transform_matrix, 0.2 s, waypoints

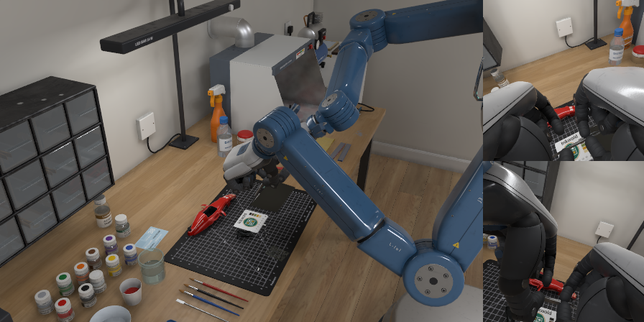R 654 270 898, 14 34 -93, 99 -6 13, 0, tips 23 55 153, 27 75 156, 9 64 89, -14 61 79, -31 59 72. L 658 310 903, -14 -34 -93, -99 0 14, 13, tips 24 -43 155, 25 -91 157, 9 -62 104, -14 -58 93, -31 -56 83. Camera 238 1201 1568, 40 -76 -51, -89 -46 -1
right matrix: 0.014 0.989 0.145 0.654 0.937 -0.063 0.342 0.270 0.348 0.131 -0.928 0.898; gripper: 0.000; thumb: 0.023 0.055 0.153; index: 0.027 0.075 0.156; middle: 0.009 0.064 0.089; ring: -0.014 0.061 0.079; little: -0.031 0.059 0.072
left matrix: 0.048 -0.990 -0.135 0.658 -0.940 0.001 -0.341 0.310 0.338 0.144 -0.930 0.903; gripper: 0.013; thumb: 0.024 -0.043 0.155; index: 0.025 -0.091 0.157; middle: 0.009 -0.062 0.104; ring: -0.014 -0.058 0.093; little: -0.031 -0.056 0.083

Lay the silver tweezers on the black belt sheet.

right matrix: 0.014 0.989 0.145 0.655 0.937 -0.064 0.342 0.270 0.348 0.131 -0.928 0.899; thumb: 0.027 0.069 0.146; index: 0.029 0.061 0.148; ring: -0.015 0.062 0.079; little: -0.030 0.059 0.072
left matrix: 0.055 -0.989 -0.134 0.660 -0.941 -0.007 -0.339 0.314 0.335 0.144 -0.931 0.915; index: 0.025 -0.090 0.156; middle: 0.009 -0.062 0.105; ring: -0.014 -0.058 0.092; little: -0.031 -0.056 0.084
